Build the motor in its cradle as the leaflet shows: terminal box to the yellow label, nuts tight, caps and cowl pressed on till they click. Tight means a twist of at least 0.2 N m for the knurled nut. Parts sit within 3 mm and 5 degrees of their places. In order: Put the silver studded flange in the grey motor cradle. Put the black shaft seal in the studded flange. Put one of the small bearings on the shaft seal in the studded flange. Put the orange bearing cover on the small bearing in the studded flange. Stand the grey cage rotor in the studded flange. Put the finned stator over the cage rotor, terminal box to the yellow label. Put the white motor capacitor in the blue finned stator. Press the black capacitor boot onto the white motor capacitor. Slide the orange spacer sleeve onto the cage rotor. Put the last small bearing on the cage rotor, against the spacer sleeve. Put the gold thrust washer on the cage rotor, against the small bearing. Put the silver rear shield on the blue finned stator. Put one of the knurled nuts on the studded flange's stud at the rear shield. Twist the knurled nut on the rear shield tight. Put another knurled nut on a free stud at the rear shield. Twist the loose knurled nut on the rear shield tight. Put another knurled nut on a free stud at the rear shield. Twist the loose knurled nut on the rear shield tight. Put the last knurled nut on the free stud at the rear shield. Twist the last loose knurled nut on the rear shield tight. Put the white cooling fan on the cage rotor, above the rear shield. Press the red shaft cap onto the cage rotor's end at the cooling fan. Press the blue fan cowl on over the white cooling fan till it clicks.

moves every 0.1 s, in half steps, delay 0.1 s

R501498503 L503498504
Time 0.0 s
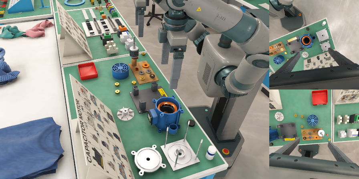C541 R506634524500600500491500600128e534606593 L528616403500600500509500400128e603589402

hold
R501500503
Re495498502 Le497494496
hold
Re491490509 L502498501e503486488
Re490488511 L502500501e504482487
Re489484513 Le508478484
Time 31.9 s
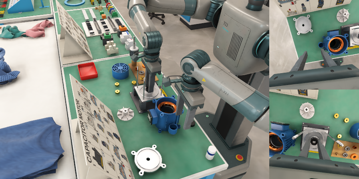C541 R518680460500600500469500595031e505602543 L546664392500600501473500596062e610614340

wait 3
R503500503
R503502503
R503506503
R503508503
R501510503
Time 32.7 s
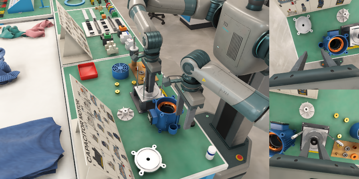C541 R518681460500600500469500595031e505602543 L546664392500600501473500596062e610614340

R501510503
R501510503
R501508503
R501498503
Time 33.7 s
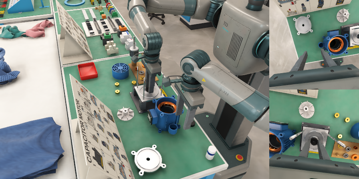C541 R518682460500600500469500595031e505603543 L546664392500600501473500596062e610614340

R501498503500500500513
hold
R501496503
R501492503
R499482508
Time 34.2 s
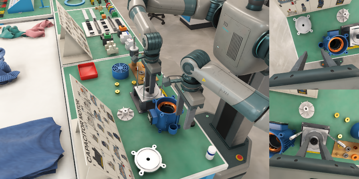C541 R518682460500600500469500595044e505603543 L546664392500600501473500596062e610614340

R498470518500502500500
R494466549500510500500
R489470585500522500500
R484480623500540500500
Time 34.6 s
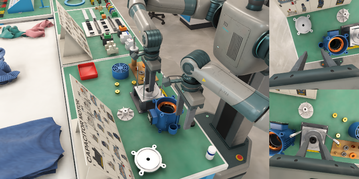C541 R518679462500600500470500595044e505601546 L546664392500600501473499596062e610614340

R478490655500556500500e507492654
R476502673500566500500e518496675
R476512680500572500500
R478526672500568500500
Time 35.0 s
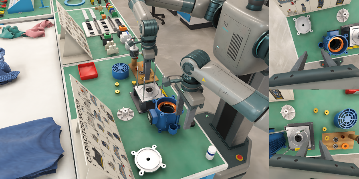C541 R515677483499600500495500600044e506599567 L546664392500600501473499596062e610614340

R478540659501560498500
R483552625501542498500
R490558585
R497546547502512501500
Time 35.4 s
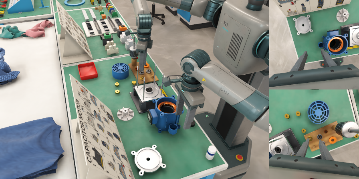C541 R511682508500600499528501596044e512603593 L546664393500600501473500596062e610614340

R499528521
hold
hold
hold
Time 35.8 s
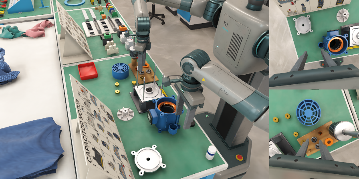C541 R510688514500600500533500594044e514607598 L546664392500600501473500596062e610614340

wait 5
R501500498
hold
hold
R502498501
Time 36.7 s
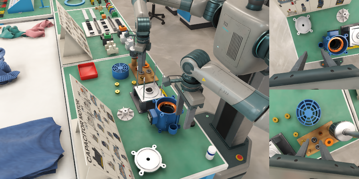C541 R510688514500600500533500594044e514607598 L546664392500600500473500596062e610614340

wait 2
R504516501500500500503
R504534501e496516494
R506546502500500500496e496520494
R504542501
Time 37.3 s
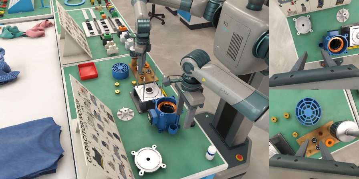C541 R511691514500600500533500594047e513608598 L546664392500600500473500596062e610614340

R504528501
hold
hold
hold
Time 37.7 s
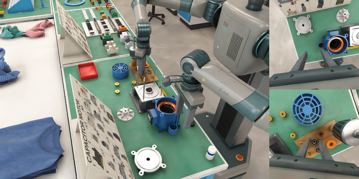C541 R511696514500600500533500594043e513611597 L546664392500600500473500596062e610614340

hold
hold
hold
R500498500500500500484
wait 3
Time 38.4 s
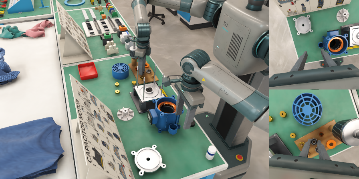C541 R511696514500600500533500594031e513611597 L546664393500600500473500596062e610614340

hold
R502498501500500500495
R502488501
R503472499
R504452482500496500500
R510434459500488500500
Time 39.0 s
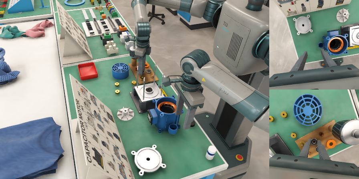C541 R511694513500600500533500594031e513610597 L546664393500600500473500596062e610614340

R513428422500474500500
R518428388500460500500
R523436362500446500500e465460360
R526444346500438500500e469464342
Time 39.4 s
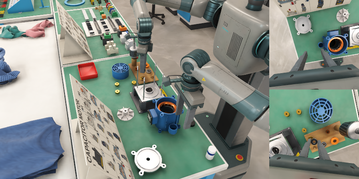C541 R512683501500600500519500598031e510605588 L546664393500600500473500596062e610614340

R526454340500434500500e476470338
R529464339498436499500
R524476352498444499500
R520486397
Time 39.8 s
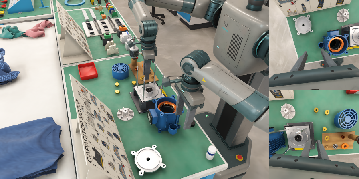C541 R516676477500600501485499599026e506599563 L546664392500600500473500596062e610614340

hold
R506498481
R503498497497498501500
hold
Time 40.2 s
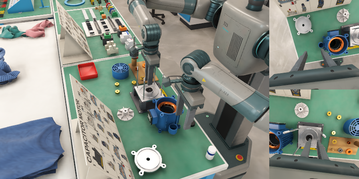C541 R518675466500600500473500596026e505599550 L546664392500600501473500596062e610614340

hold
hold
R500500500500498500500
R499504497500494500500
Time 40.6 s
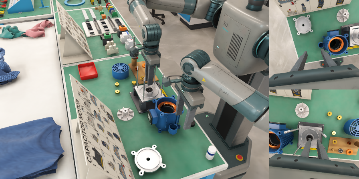C541 R518675466500600500473500596026e505599550 L546664392500600501473500596062e610614340

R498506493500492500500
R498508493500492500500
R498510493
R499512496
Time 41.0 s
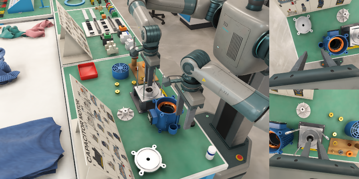C541 R517677465500600500469500595026e505600549 L546664392500600501473500596062e610614340

R501512498
R502514501
R501514503
R501514503
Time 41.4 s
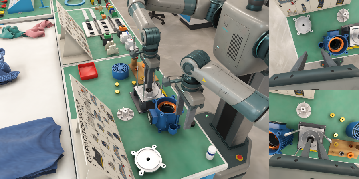C541 R517679464500600500469500595026e505601548 L546664392500600501473500596062e610614340

R501514503
R501514503
R501514503
R501514503
